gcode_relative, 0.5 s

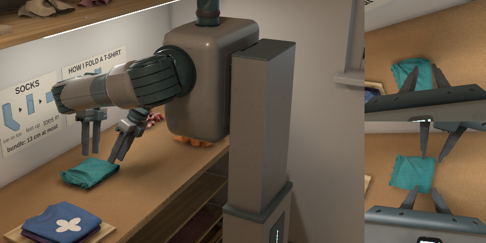R 483 -117 56, 38 23 -89, 5 -97 -23, 48. L 605 -119 56, -6 24 -97, 0 -97 -24, 47. Base. Camera -592 1243 892, 47 -80 -37, -86 -50 -1

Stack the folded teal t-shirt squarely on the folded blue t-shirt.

T1 G91 G1 X-0.4 Y0.5 Z-11.9
T2 G91 G1 X-0.4 Y0.6 Z-13.2
